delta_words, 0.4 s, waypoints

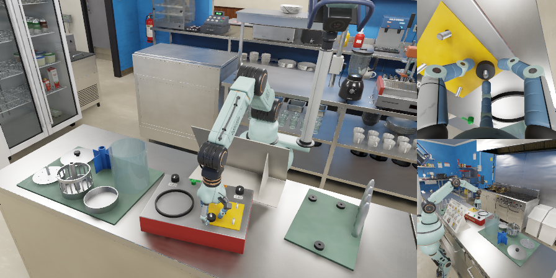R 32 747 750, 1 100 1, -100 1 -6, 45, tips 0 -32 146, 26 15 146, -26 15 146. Base. Camera 852, 2 50 86, 100 -3 0

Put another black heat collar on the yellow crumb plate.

R up 7 ccw 1 tipleft 1 open 3t500499500i501501500m499501500 B500500500
